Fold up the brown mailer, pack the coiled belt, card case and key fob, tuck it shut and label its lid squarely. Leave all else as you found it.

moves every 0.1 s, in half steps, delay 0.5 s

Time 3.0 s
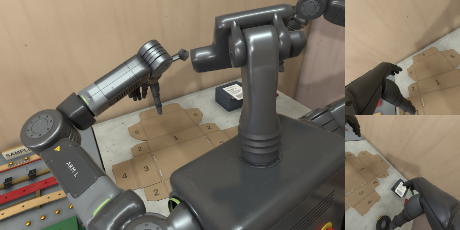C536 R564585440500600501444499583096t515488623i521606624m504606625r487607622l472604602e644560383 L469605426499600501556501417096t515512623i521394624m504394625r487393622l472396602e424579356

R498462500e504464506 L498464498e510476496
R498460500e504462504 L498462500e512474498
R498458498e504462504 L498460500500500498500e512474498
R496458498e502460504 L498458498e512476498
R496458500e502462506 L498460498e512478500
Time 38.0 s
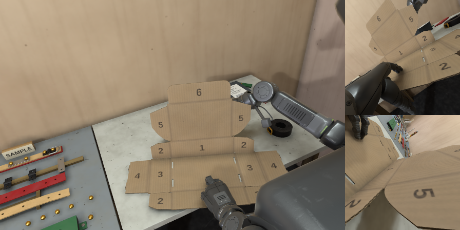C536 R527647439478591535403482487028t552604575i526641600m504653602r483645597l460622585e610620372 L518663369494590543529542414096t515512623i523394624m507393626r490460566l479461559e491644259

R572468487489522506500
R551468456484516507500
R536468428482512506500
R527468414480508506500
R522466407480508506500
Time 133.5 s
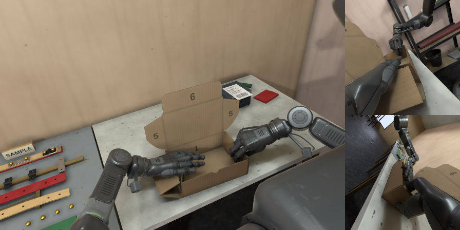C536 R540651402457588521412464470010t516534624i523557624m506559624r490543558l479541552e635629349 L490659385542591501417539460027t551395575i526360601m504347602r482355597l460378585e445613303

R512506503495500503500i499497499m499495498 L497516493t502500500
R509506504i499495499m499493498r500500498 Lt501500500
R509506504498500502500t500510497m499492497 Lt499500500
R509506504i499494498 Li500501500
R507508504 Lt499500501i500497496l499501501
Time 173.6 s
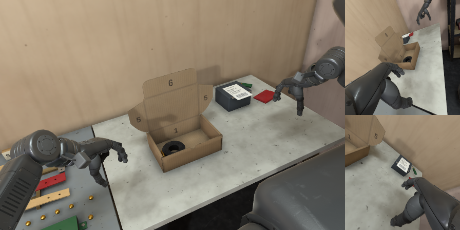C536 R590626437499600501461499592091t515494624i524600625m507600625r490540566l478539560e650607363 L446621367520598505455514412067t515494624i524412626m506412625r490460566l479461560e421584268

hold
R498500498
hold
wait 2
R500498500e492510500
Re474532496
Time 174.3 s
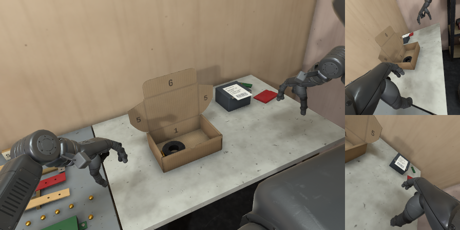C536 R591626437500600500462500592091t515494624i524600625m507600625r490540566l478539560e651606362 L446621367519598505455514412067t515494624i524412626m506412625r490460566l479461560e421584268

Re456550495
Re444554494
Re440552493
Re438546495
Re437540497
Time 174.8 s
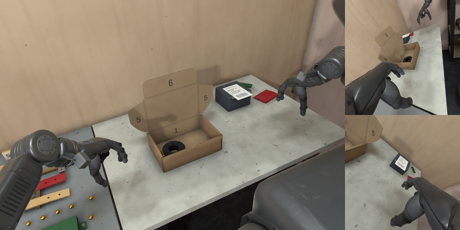C536 R591627437500600501462499592091t515494624i524600625m507600625r490540566l478539560e651607362 L446621367520598505455514412067t515494624i524412626m506412625r490460566l479461560e421584268

R500498498500500500500
Re482510500
hold
hold
hold
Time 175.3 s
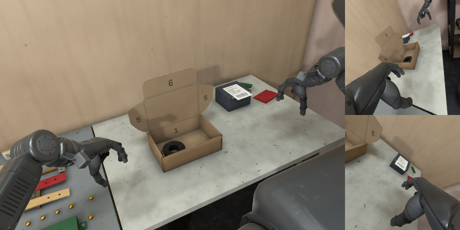C536 R591627437500600500462499592091t515494624i524600625m507600625r490540566l478539560e637620360 L446621367519598505455514412067t515494624i524412626m506412625r490460566l479461560e421584268

B502497503
B507488511
B514477523
R506504508 B522465534
B528457542
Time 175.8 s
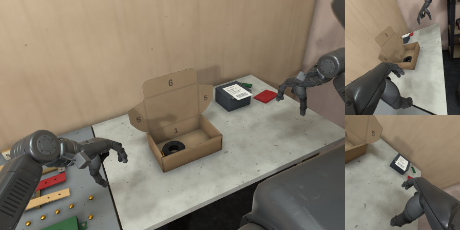C536 R591627437500600500462500592091t515494624i524600625m507600625r490540566l478539560e632623360 L446621367520598505455514412067t515494624i524412626m506412625r490460566l479461560e421584268

B531452546
B532451548
B531453547
B527459542
B522467534
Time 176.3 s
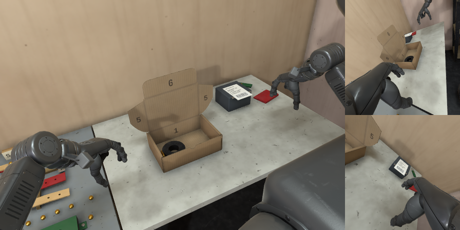C536 R587626447500600501456499590091t515494624i524600625m507600625r490540566l478539560e633623374 L447620368519598507461514409067t515494624i524412626m506412625r490460566l479461560e428584269

B515477523
B507489511
hold
hold
hold
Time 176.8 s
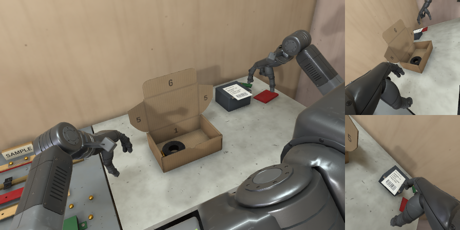C536 R574627479499600500441500581091t515494624i524600625m507600625r490540566l478539560e632623413 L450621377518598509477513404067t515494624i524412626m506412625r490460566l479461560e449584273

hold
hold
hold
hold
hold
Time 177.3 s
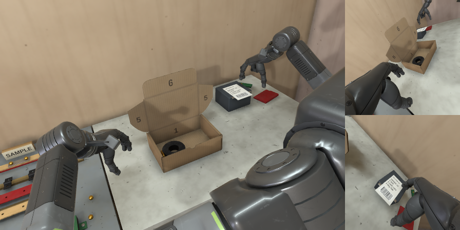C536 R569626485500600501437499578091t515494624i524600625m507600625r490540566l478539560e630623422 L450621377517598511481514403067t515494624i524412626m506412625r490460566l479461560e454584275

R528508520t500499500
R554522543t500498500i500502500m500502500
R570530556t500498500
R571530557500498500500
R570526556
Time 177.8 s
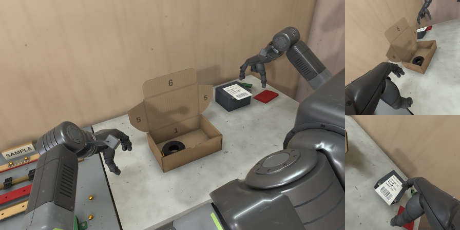C536 R570627485500600500437500578091t515494624i524600625m507600625r490540566l478539560e630623422 L450621378517598510481514403067t515494624i524412626m506412625r490460566l479461560e454584275

R564524550
R540516531
hold
hold
hold
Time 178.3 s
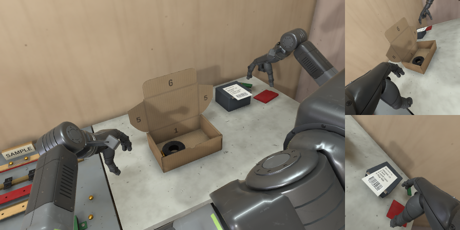C536 R582632495500600500437500578095t515492624i524602625m507602625r490540566l478539560e637621422 L450621378517598510481514403067t515494624i524412626m506412625r490460566l479461560e454584275

hold
R501498498
hold
R498498499
R498498499
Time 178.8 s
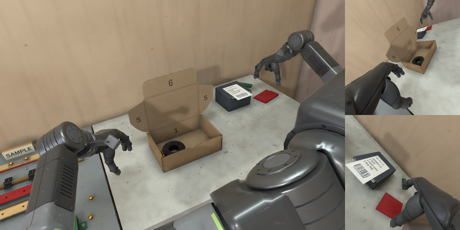C536 R591636502500600500437500577095t515492624i524602625m507602625r490540566l478539560e640620423 L450621378517598510481514403067t515494624i524412626m506412625r490460566l479461560e454584275

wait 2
R501526498500502500500t500504500i500496500
R501556498t500511502i500495501m500495500r500500499l501500499
R501570498500502500500t500503500i500499500m500498500l501500500
R500564500t500506501i500498500m500496500
R500554500t501518501i499491501m500491500r500501498l500500498
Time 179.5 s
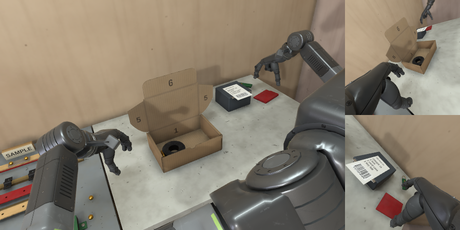C536 R590636502500600500437500577095t515492624i524602625m507602625r490540566l478539560e640620423 L450621378517598510481514403067t515494624i524412626m506412625r490460566l479461560e454584275

R500544500t501500500i500501500m500499500r500500501l500499500
R501534498t500493499i500502499m500501500r500500501l500500501
R501526498l500500501
R501514498
hold
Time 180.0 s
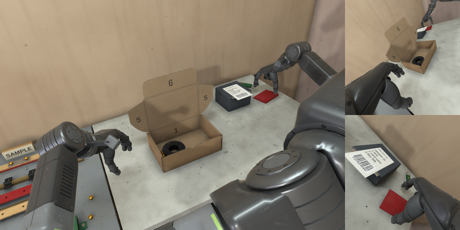C536 R590648502500600500438500578085t515498625i524598626m507599625r490540566l479539559e640623419 L450621378517598510481514403067t515494624i524412626m506412625r490460566l479461560e454584275

hold
hold
hold
hold
R502496501
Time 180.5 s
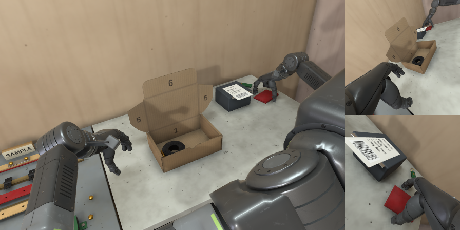C536 R590657502500600500438500578085t515497625i524597625m507597625r490540566l479539560e639626416 L450621378517598510481514403067t515494624i524412626m506412625r490460566l479461560e454584275

hold
hold
R500498500
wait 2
Rt500504500i500494500m500495500
hold
Ri500494500m500495500
Rt500503499i500494500m500495500
Rt500503500i500494500m500495500
Rt500504500i500494500m500495500
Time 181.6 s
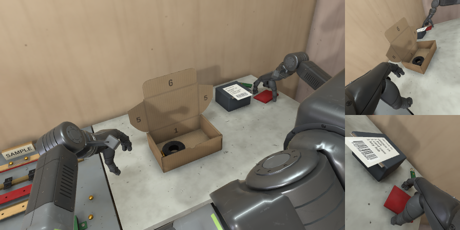C536 R591657502500600500438500578086t515496625i524597625m507597625r490540566l479539559e639625416 L450621378517598510481514403067t515494624i524412626m506412625r490460566l479461560e454584275

Rt500505500i500494500m500495500
Rt500499500i500499500m500495500
Rt500499500m500495500
Rt500504500i500498500m500499500
Rt500512500i500495500m500498499r500500498l500500498
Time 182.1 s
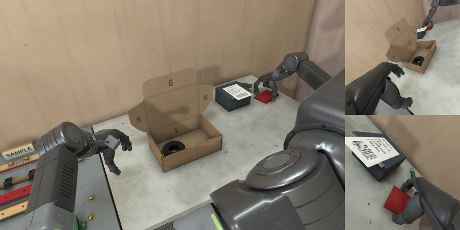C536 R591657502500600500438500578070t515502624i524587625m506589625r490540566l479539559e639625416 L450621378517598510481514403067t515494624i524412626m506412625r490460566l479461560e454584275

Rt501518500i500492500m500496499r500500497
Rm500494499l501500497
Rt501516500i499490500m500492499r500500497
Rr500500497l501501498
Rr500500497l500500498
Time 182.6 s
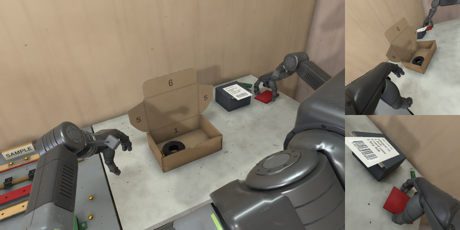C536 R591657502500600500438500578067t515503624i524585625m506585625r490540566l479539559e639625416 L450621378517598510481514403067t515494624i524412626m506412625r490460566l479461560e454584275

Rr500500497l500500498
hold
Rt501514499r500501497l500501498
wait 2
Rr500501498l500501498
hold
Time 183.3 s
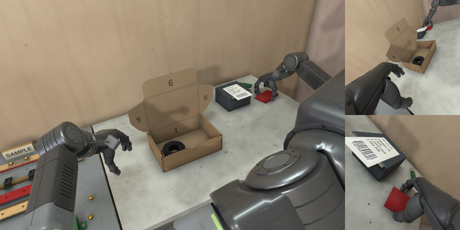C536 R591657502500600500438500578060t515507625i524582626m507583625r490540560l479540555e639625416 L450621378517598510481514403067t515494624i524412626m506412625r490460566l479461560e454584275

hold
R501478498r499501499
R501452498
R500422500e497484521
R498406499
R491404491
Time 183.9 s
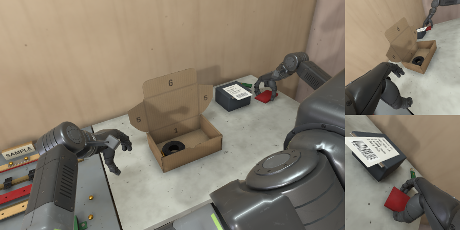C536 R591657502500600500438500578059t515508625i524582626m507582625r490541556l478541551e639625416 L450621378517598510481514403067t515494624i524412626m506412625r490460566l479461560e454584275

R481418476498502499500
R460448453498504499500
R442476435500504500500
R429492421500504500500
R426496419500504500500
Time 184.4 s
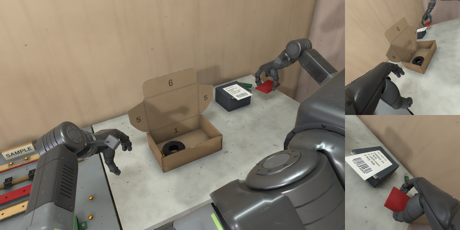C536 R590643502500600500438499578059t515508625i524582626m507582625r490542556l478541551e639623420 L450621378517598510481514403067t515494624i524412626m506412625r490460566l479461560e454584275

R426498419500504500500
R428500420499504502500
R428500418497506501500
R427498417
R426498419500504500500
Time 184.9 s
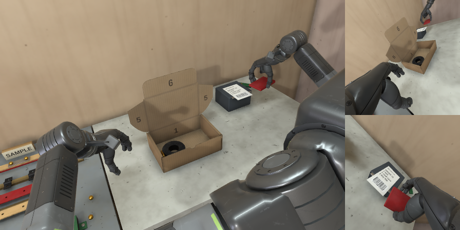C536 R577631488500600500440500580059t515508625i524582626m507582625r490542556l478541551e636624420 L450621378517598510481514403067t515494624i524412626m506412625r490460566l479461560e454584275

R426498419500504500500
R426498419500506500500
R428498420
R428498420499504502500
R427498421499504502500
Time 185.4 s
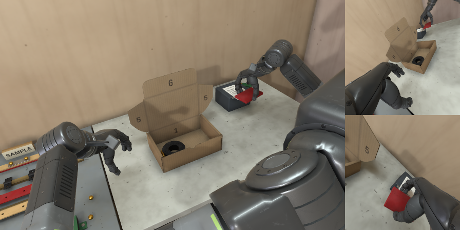C536 R558632467500600500444500583059t515508625i524582626m507582625r490542556l478541551e626630415 L450621378517598510481514403067t515494624i524412626m506412625r490460566l479461560e454584275

R422498426500504500500e431500485
R418498433498504499500e440484511
R412498443498504499500e443468533
R408500452499506502500e439458542
R404500459e431452540
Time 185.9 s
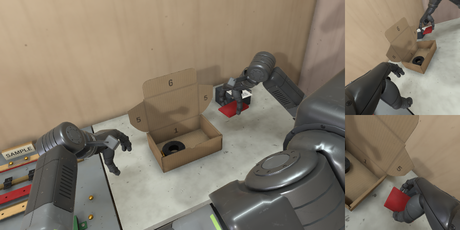C536 R538631446500600500448500585059t515508625i524582626m507582625r490542556l478541551e611634410 L450621377517598510481514403067t515494624i524412626m506412625r490460566l479461560e454584275

R407498466499504502500e430448533
R442496480e454464518
R479496493e483484507
R502498501
hold
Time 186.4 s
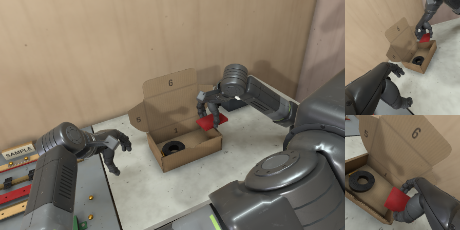C536 R515632430500600500452500588059t515508625i524582626m507582625r490542556l478541551e594629413 L450621377517598510481514403067t515494624i524412626m506412625r490460566l479461560e454584275

R504498500500500500500
hold
hold
R493532508
R484564512
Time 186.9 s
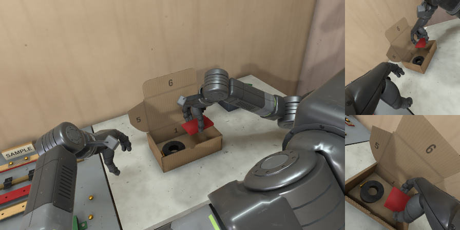C536 R505632427500600500453500588059t515508625i524582626m507582625r490542556l478541551e585621418 L450621378517598511481514403067t515494624i524412626m506412625r490460566l479461560e454584275

R487580511
R493572505
R498562504
R502552501
R503538499t500512499m499495500r500501500
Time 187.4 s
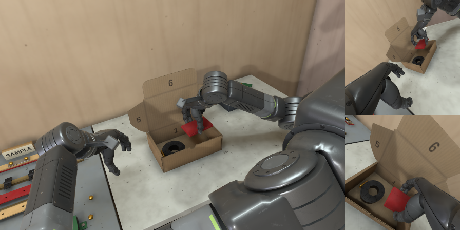C536 R504636428500600500453500588059t515508625i524582626m507582625r490542556l478541551e585622417 L450621377517598511481514403067t515494624i524412626m506412625r490460566l479461560e454584275

R503528499t500515499i500490499m499493500
R503522499
Rt501512499i500493499m500494499
hold
hold
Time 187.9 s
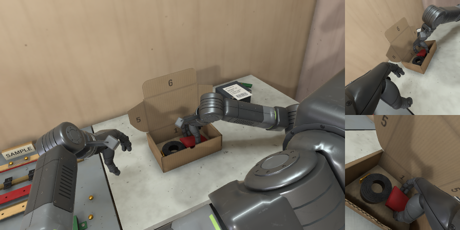C536 R502652429500600500453500588058t515508624i524582626m506581624r490542556l478541551e589627413 L450621378517598511481514403067t515494624i524412626m506412625r490460566l479461560e454584275

Rt501513499i499494500r500500501l500500501
R502498501500500500500t501514499m500493499
hold
hold
hold
R502498501500500500500
